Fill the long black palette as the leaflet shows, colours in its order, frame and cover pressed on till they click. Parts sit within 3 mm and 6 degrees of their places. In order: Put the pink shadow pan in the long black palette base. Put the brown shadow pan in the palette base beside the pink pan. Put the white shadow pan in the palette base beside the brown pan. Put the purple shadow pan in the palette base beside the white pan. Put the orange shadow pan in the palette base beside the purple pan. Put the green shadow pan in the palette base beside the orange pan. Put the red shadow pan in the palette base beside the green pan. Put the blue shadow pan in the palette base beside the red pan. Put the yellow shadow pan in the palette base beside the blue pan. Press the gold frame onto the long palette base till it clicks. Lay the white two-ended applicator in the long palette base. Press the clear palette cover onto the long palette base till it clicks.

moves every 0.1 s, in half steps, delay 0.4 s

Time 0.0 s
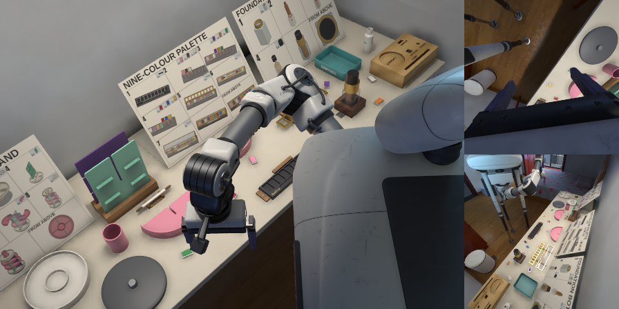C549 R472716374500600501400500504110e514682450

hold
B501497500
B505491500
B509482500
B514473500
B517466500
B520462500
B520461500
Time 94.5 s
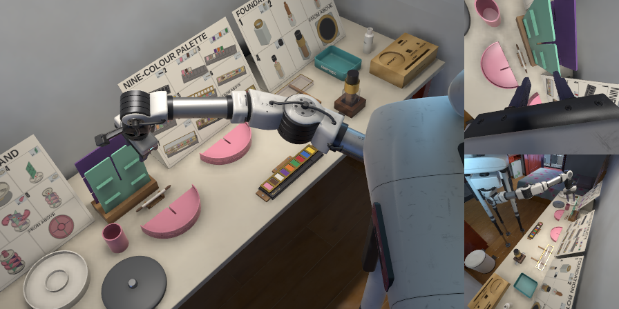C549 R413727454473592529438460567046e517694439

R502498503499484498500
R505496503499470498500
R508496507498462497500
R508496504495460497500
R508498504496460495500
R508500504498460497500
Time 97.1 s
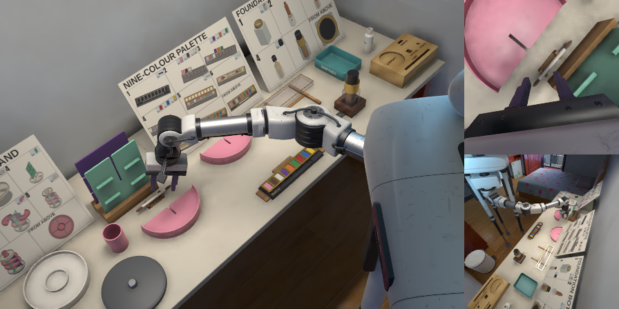C549 R420774458471596495405471486046e527721458

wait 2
R500482500
R500458500
R500428500
R500408500
R500394500
R499390498
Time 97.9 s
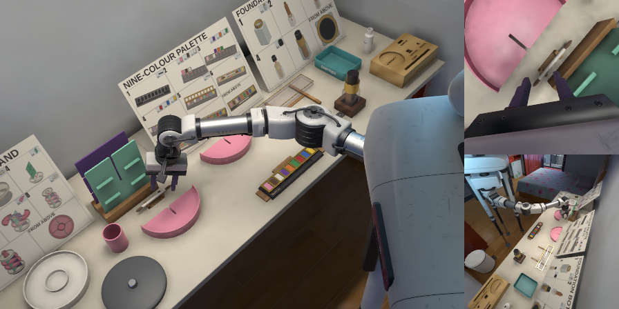C549 R420770458471596495405471486046e527719458

R499388498
R500388500
R500390500
R500394500
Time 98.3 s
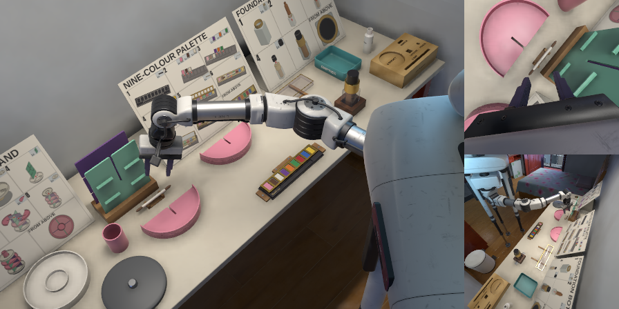C549 R420750457471596495405470486046e526709457

R502410499
R500430500
R500462500
hold
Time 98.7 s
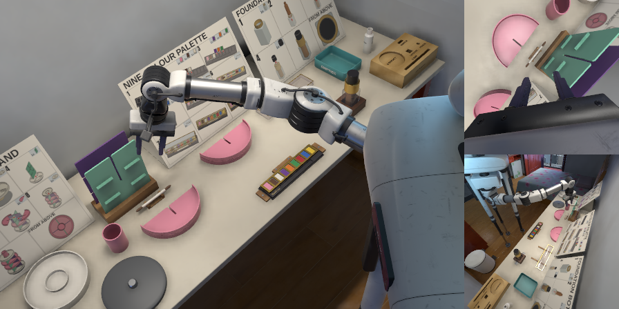C549 R420730457471596495405470486046e523700452

hold
hold
hold
B500501500
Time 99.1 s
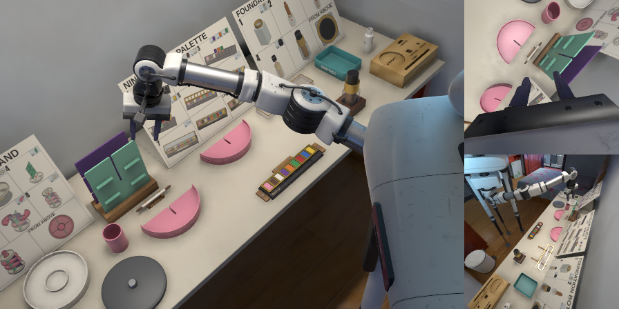C549 R420718457471596495405471486046e521692445

B499504500
B499511500
B498520500
B498528500
B497533500
B497537500
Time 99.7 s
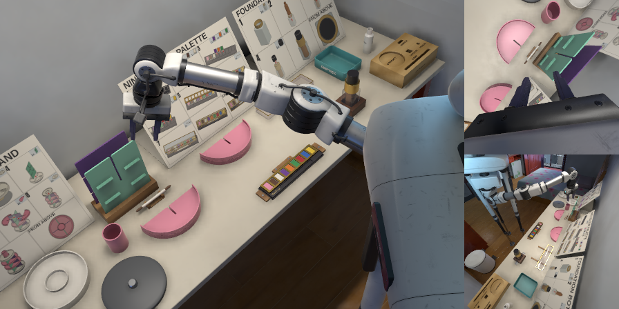C549 R419718457471596495405471486046e520692445

B497540500
B497542500
B497541501
B497537501
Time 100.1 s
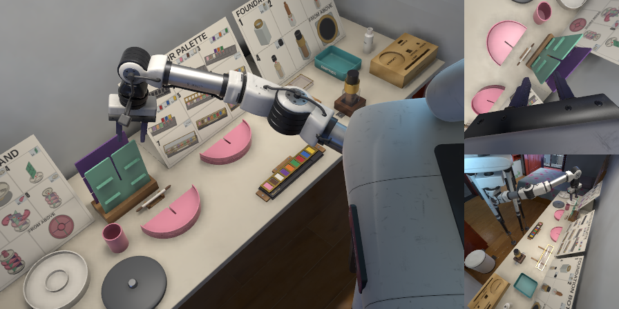C549 R407719457471596495405471486046e506692444

B497532500
R501498502 B498526500
B498519500
B499511500
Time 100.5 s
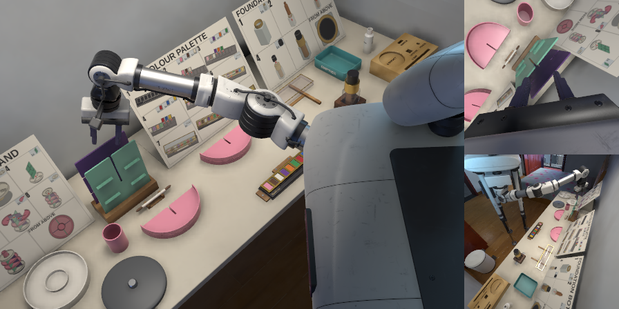C549 R392719456471596495405471486046e493692444

hold
hold
hold
hold
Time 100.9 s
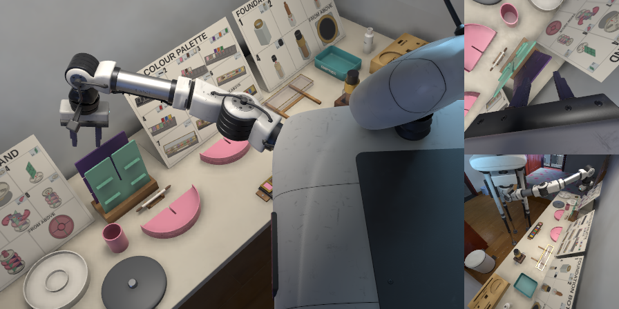C549 R381719456471596495405471486046e482692443

hold
R504500502500516497471
R510500503501530494500
R511502501501538494500
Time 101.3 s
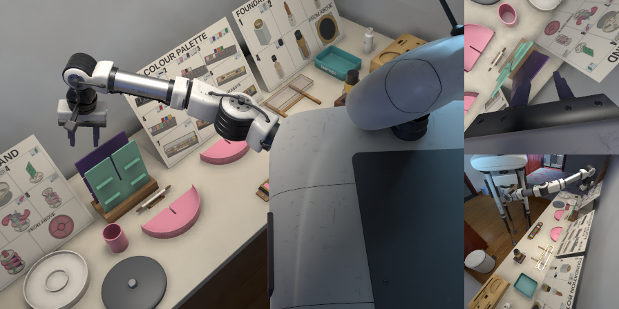C549 R381718456471596495405471486046e481692443

R512502503501540494500
R514502502498540494500
R513502500498540494500
R513502500498540494500
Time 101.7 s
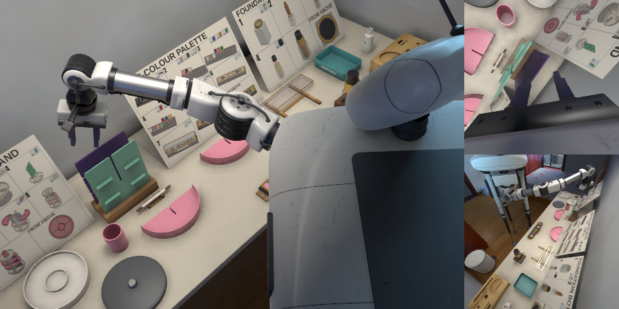C549 R381718456472596498404472495046e481692443

R513502500499540493500
R513500500498538494500
R513500500498538494500
R514502499498540494500
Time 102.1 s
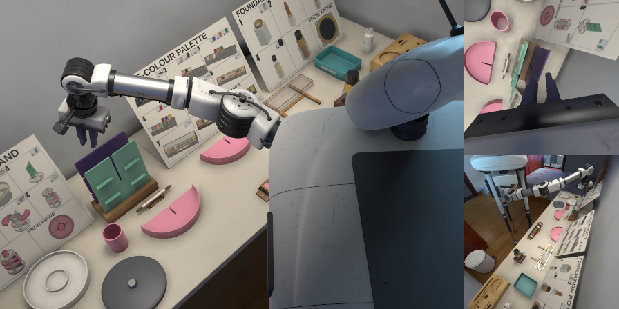C549 R384719456477597506406477526017e482691444

R513502497496540495500
R513502497496538495500
R513502500496538495500
R512502499496540495500
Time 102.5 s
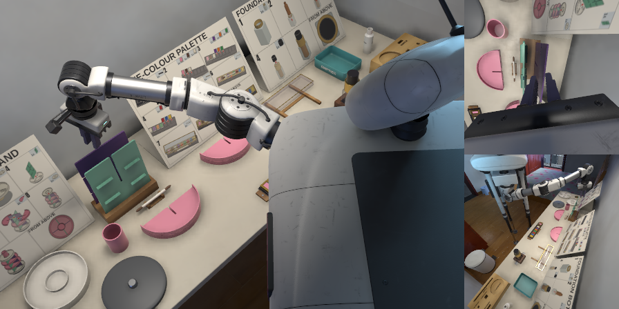C549 R386719456483598509414481548017e482690442

R513502500495540497500
R512502499495538497500
R513502500495538497500
R512502499495540497500
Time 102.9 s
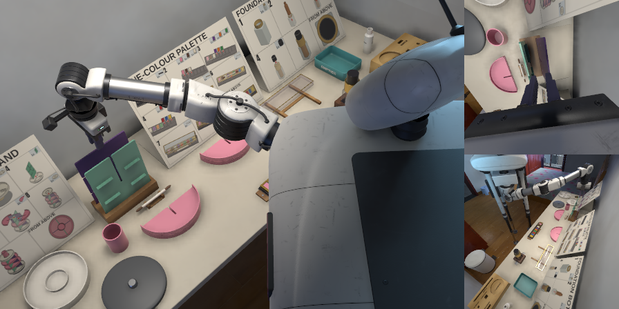C549 R389720456490599511433485573017e480689440

R512500503495540497500
R511502504493538498500
R511502504493538498500
R511502504493540498500
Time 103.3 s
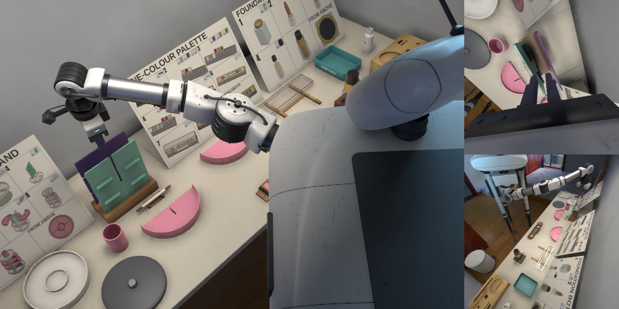C549 R391720456494599510452489587017e480689439

R509502505494540499500
R508504507494540499500
R507506509494538499500
R509510511494536499500
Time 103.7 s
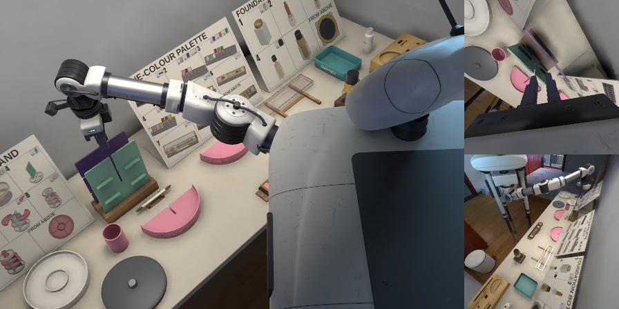C549 R394720456498600506478494597017e479690438

R508514514496532501500
R506512511496520501500
R501508504
R500504500500500500500
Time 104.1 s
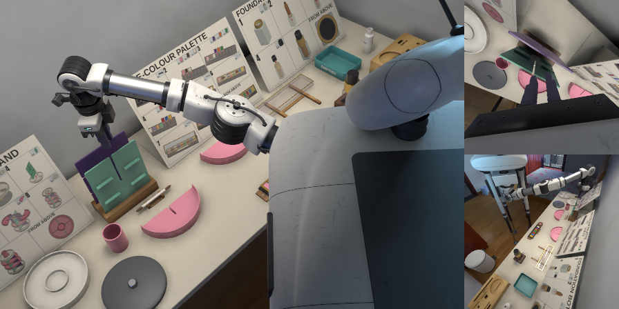C549 R395721458500600502506498600017e479690439

hold
hold
R500502500
hold
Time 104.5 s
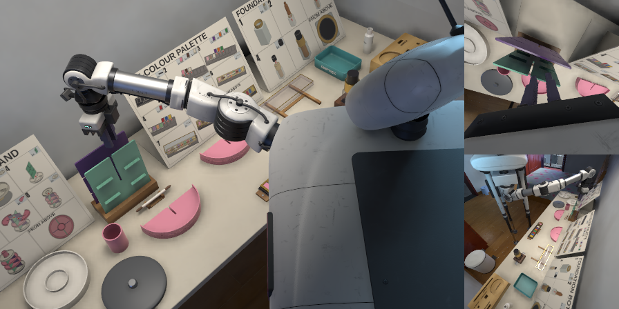C549 R397723460500600499521501598017e481691442

hold
hold
hold
hold
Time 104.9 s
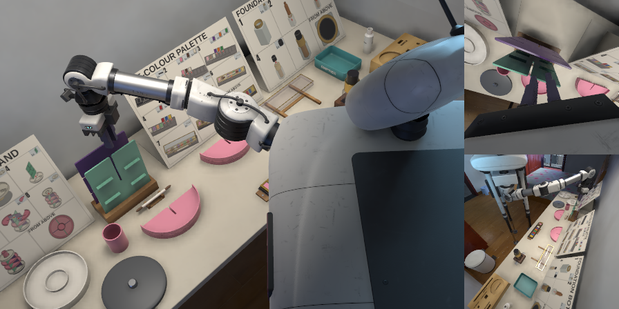C549 R397723459500600500520500598017e481692443

R501500502
hold
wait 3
B500496500
B501489500
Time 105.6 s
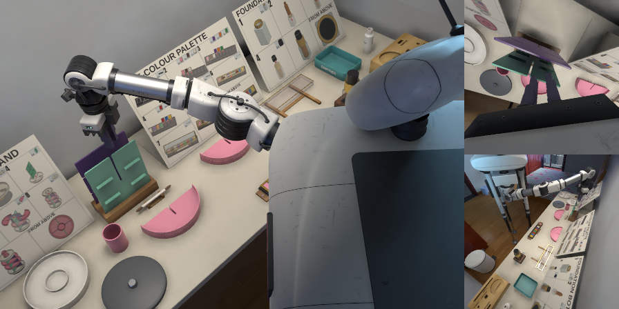C549 R397724460500600500520500598017e481692443

R502498499 B502480500
B502472500
B502466500
B503462500
B504460499
B504459499
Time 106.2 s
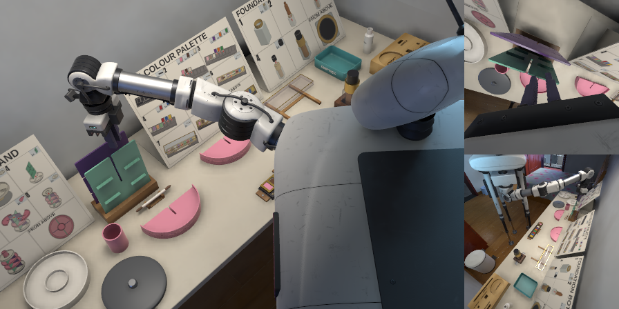C549 R400724460500600500520500598017e485692443

B503460500
B502462500
B502467500
B502473500
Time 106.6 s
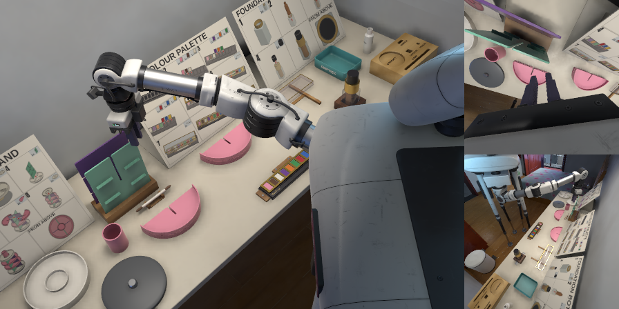C549 R418724461500600500521500598017e504692444

B502481500
B501489500
hold
hold
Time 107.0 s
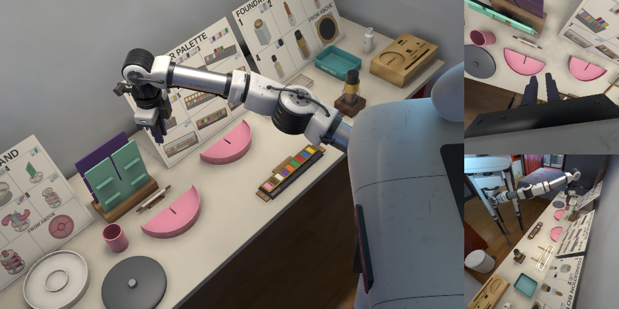C549 R431723461500600500521500598017e516692444

hold
hold
hold
R493516498504490499500
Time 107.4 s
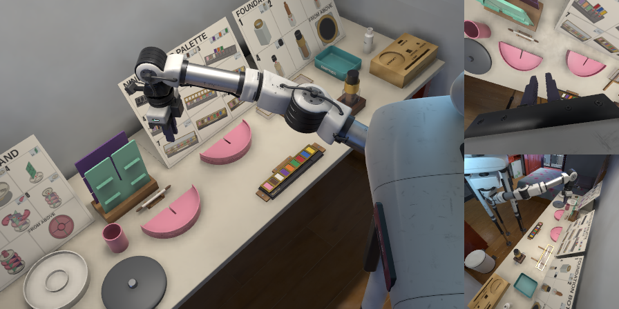C549 R437723461500600500521500598017e521692445

R483534495509480498500
R478550492512470499500
R475554491514468499500
R474556493516466500500
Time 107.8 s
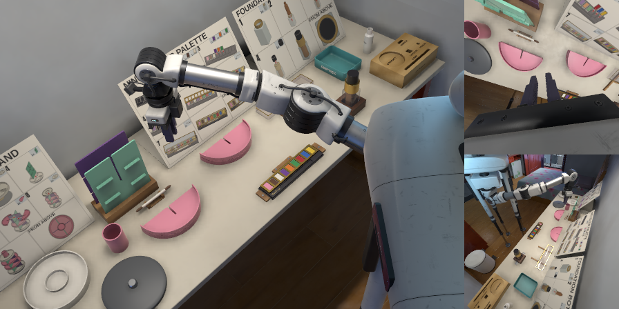C549 R436724461500600501519499598017e521692444

R471556489516466500500
R473554491515466503500
R473556491515466503500
R471556492515466503500
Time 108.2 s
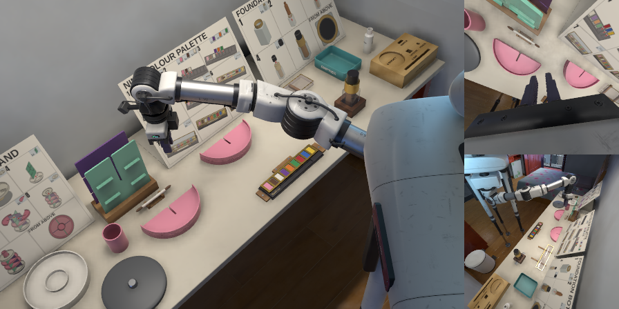C549 R431735459500599510497490599017e519697443

R470556491514466504500
R470556488515466506500
R471554492513466507500
R470554491513466507500
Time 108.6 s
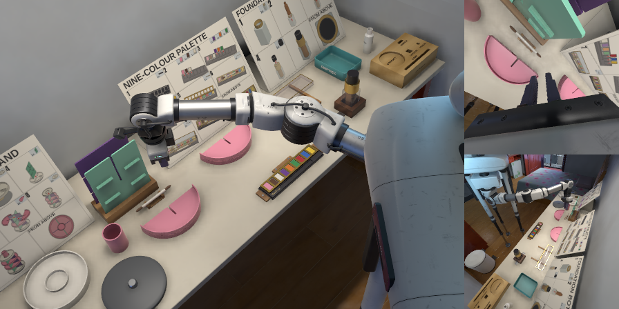C549 R426746458495598520474479594017e518701444

R470556491512466509500
R469558486512466509500
R470558488512468509500
R474552490508476507500
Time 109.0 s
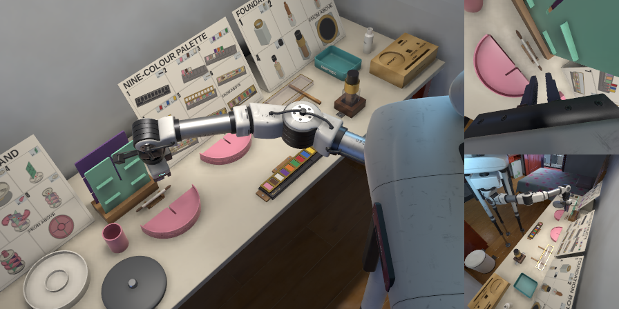C549 R419758456485595527453469583017e518707446

R484544492504488505500
R492528496
R499516498501498502500
hold
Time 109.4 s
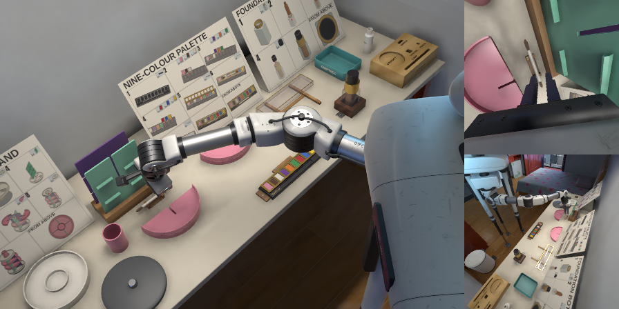C549 R414769453474592530439460568017e518712447

hold
hold
hold
hold
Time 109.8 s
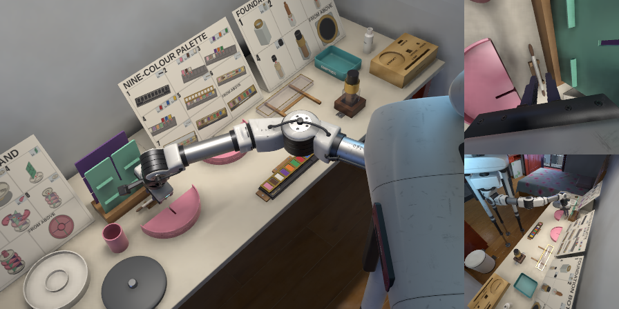C549 R413773453472591530438459567017e518714447

hold
hold
R497500500
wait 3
R498508501
R496516501
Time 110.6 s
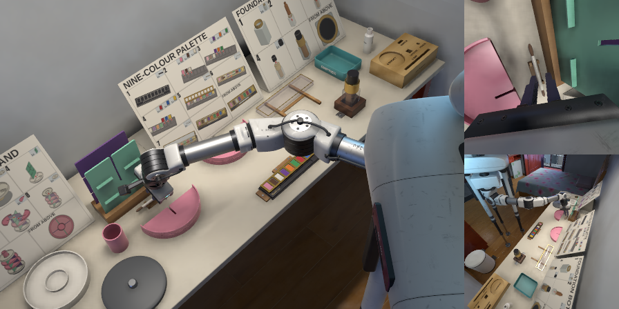C549 R412773453472591530438459567017e518714447

R496522501
R498520501
R500518500
R500514500
R500508500
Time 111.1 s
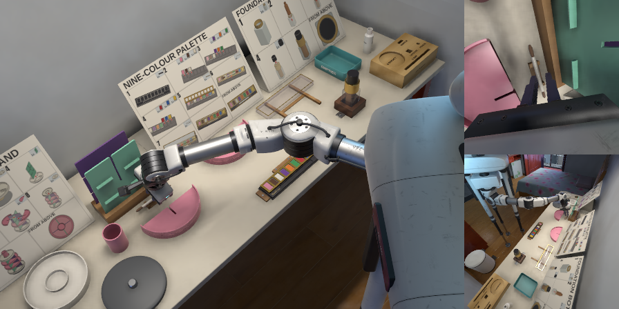C549 R412775453472591530438459567017e517716446

hold
hold
R500500500500500500483
hold
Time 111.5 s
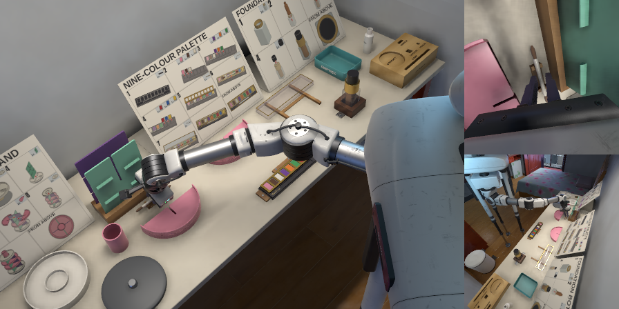C549 R412779453472591530438459567017e517717446

hold
hold
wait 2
R500498500
R500490500
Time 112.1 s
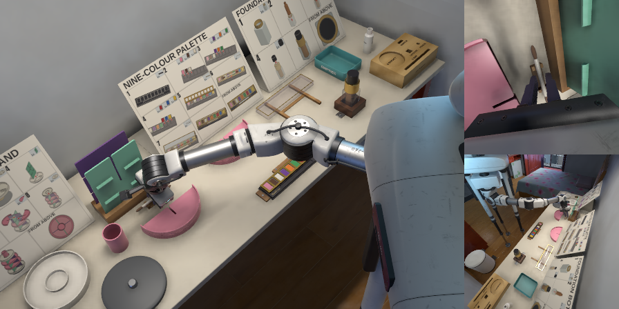C549 R412779453472591530438459567008e517717446

R503478500
R522460503
R549450507499500498500
R580456514
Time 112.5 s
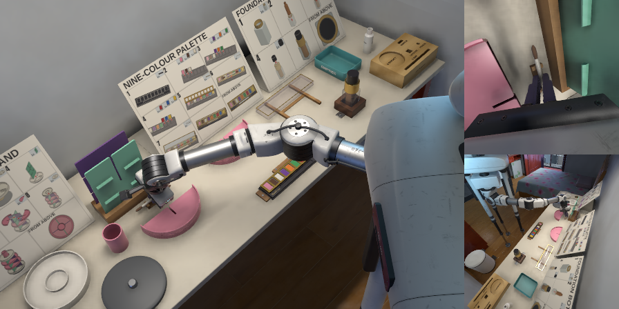C549 R412778453472591530438459567007e517717446

R604474515
R618490517498500497500
R622496519
R622498519e597492571
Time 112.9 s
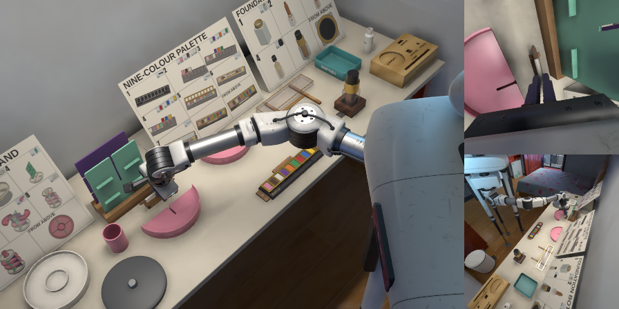C549 R418770454472591530438459567007e521713451

R622500519498500497500e601490563
R620500517e602490555
R620500517498500497500e603486546
R620502517
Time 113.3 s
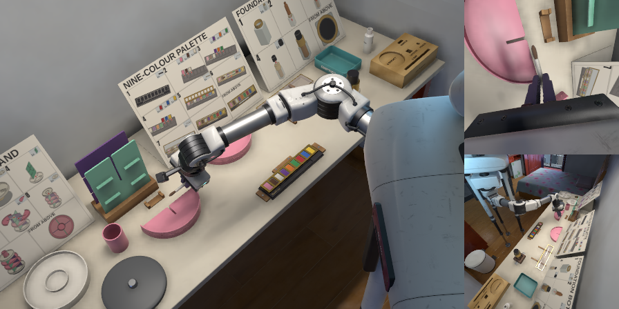C549 R441768457472592529437460567007e539707469

R620504520498500497500
R620506520
R620508517498500497500
R620512517
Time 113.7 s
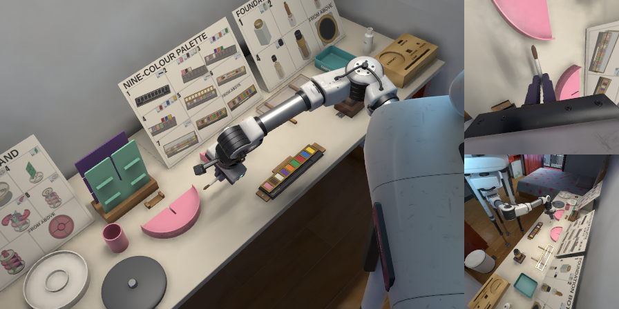C549 R468768461473592528437461567007e565704482

R619516518498500497500
R617520520
R610522517
R586526512
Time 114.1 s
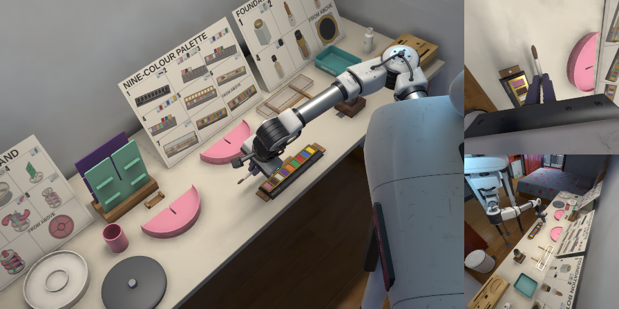C549 R490769464474593527436462567007e582703486

R557526508499500498500
R527522505
R510514503
hold
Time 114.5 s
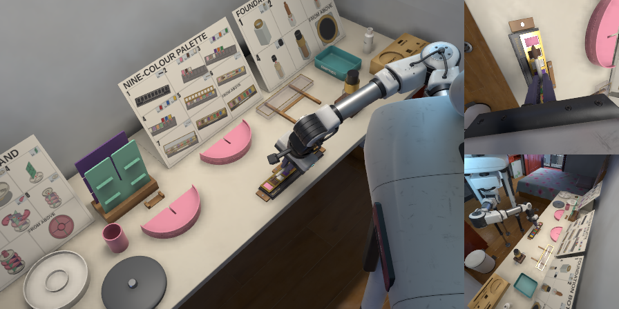C549 R514774468475593527436463568007e611703485

hold
hold
R500500500
hold
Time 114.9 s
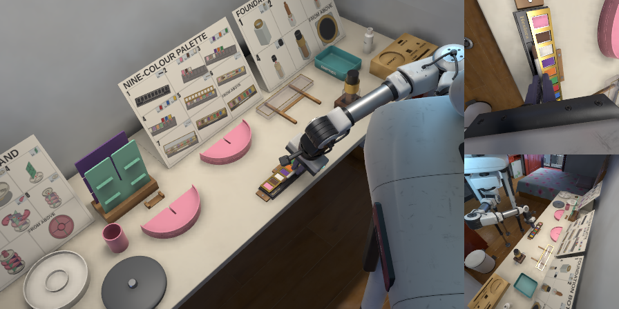C549 R517777468475593526436464568007e614705484

hold
R500504500
R499508498
R499510498
R499510498
R500510500
R500508500
hold
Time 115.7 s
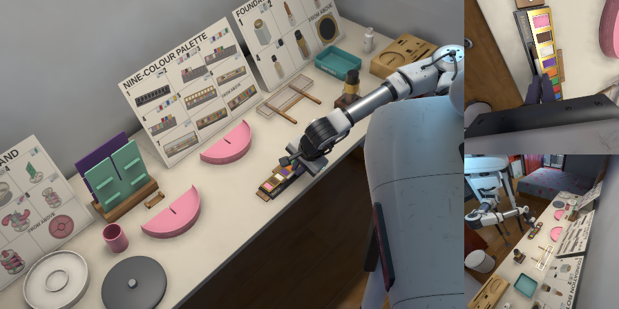C549 R517778468475593526436464568007e614705485

R500502500
hold
hold
R500502500500502500510
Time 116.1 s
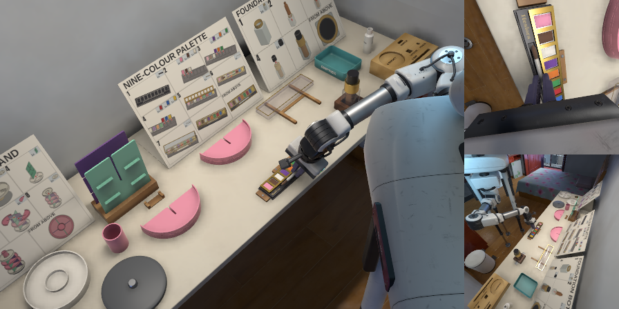C549 R517779468475593526436464568007e614706485

R500502500500502500507
hold
hold
hold
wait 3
